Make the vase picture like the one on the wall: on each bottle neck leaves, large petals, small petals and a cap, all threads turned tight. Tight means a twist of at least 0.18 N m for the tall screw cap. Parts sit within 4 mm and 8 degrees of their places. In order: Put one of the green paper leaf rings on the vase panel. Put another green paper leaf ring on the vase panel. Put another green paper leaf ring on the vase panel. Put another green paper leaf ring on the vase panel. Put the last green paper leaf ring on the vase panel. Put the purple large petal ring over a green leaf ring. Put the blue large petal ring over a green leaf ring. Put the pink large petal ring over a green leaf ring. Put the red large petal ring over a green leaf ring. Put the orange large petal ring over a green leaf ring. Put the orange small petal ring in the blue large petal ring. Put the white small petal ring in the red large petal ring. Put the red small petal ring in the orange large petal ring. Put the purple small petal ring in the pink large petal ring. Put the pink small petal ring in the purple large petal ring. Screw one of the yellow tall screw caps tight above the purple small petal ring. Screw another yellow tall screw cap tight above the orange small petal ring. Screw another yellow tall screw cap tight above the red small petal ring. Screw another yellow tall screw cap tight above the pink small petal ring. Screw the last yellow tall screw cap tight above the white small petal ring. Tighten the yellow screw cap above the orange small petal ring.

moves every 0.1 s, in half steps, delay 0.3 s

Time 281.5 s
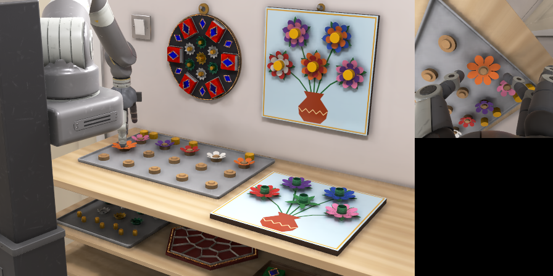C519 R431670747500600503494497600086t500444676i530623659m500554678r470624657e415536673

R500516500i500503497e501514504
Ri500505496m500501500
hold
hold
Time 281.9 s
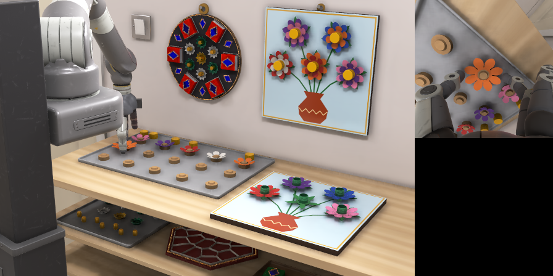C519 R431676748500600503494497600083t500445676i530620662m500551678r470625657e414540674

Ri500504496
Rt500504500m500496500
Rt500505500m500495500
Rm500495500
Rt500505500m500495500
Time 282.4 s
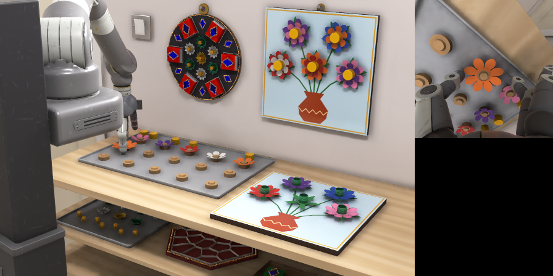C519 R431676748500600503494497600083t500446676i530622660m500552678r470625657e414541674

Rt500505500m500495500
Rt500505500m500495500
Rt500501500i500503497m500497500
Rt500501499i500501499m500496499r500497502
Ri500500499r500496504
R500494500i500500499m500497500r500495504
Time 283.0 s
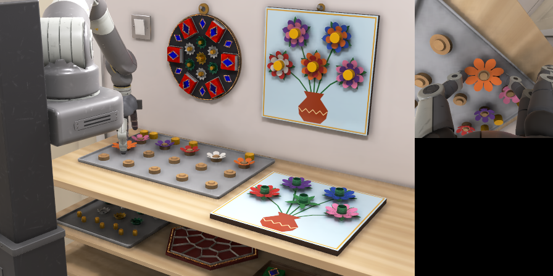C519 R431676748500600503494497600071t500451676i530620661m500546678r470625657e414541674

R501484498t500502500i500501499m500498500r500493505
R501470498
R506460496
R518448485r500498501
R534444469498502499500
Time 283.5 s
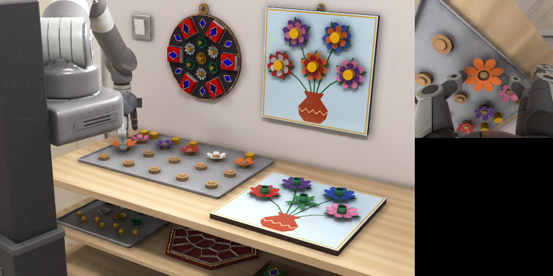C519 R431674747500600503494497600071t500451676i530615665m500546678r470617663e414539674

R556452453
R573470438498502499500
R582486432500504500500
R582496431
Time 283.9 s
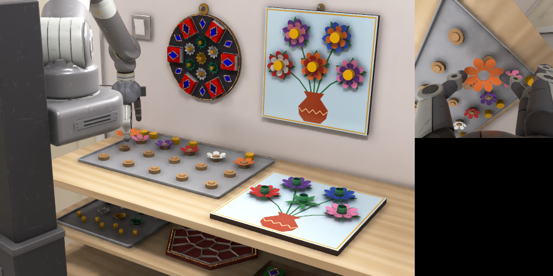C519 R437662743500600503495497600071t500451676i530615665m500546678r470614665e416529671

R583500429498502499500
R583500429498504499500e547474484
R585500429e550478483
R584500431500502500500e555480480
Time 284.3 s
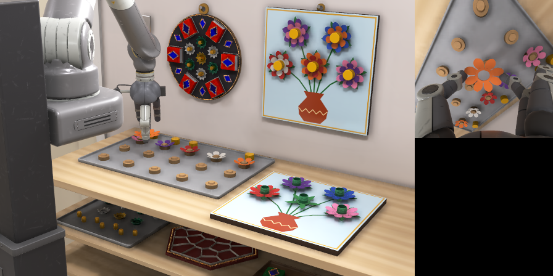C519 R455660727500600503497497600071t500451676i530615665m500546678r470614665e426517666

R583500429498504499500
R583498429498504499500
R582500431
R584500431500504500500
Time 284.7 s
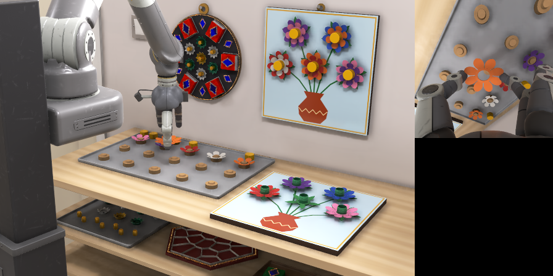C519 R473660712500600503499497600071t500451676i530615665m500546678r470614665e438512661

R583500429
R583500429498504499500
R584498431
R582500431500502500500
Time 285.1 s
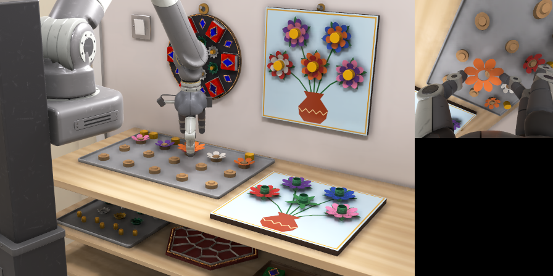C519 R492660696501600503502497600071t500451676i530615665m500546678r470614665e452508655

R583500429500504500500e556500464
R583500429e551504467
R582500431500504500500e553506463
R582500431e553506461
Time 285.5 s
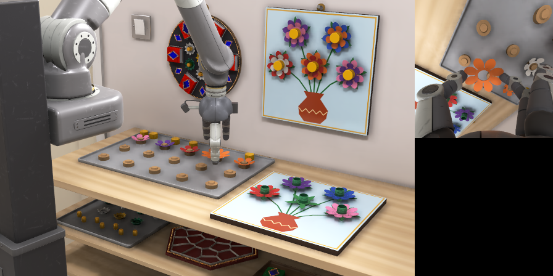C519 R511660680501600503504497600071t500451676i530615665m500546678r470614665e466507647

R585498429500502500500e553510461
R583500429500504500500
R583500429
R582500431500502500500
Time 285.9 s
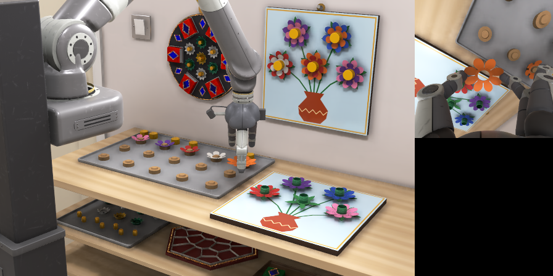C519 R529659664500600503506497600071t500451676i530615665m500546678r470614665e478508639

R584500431501504498500
R580504430
R572510437498502499500
R559514450498504499500
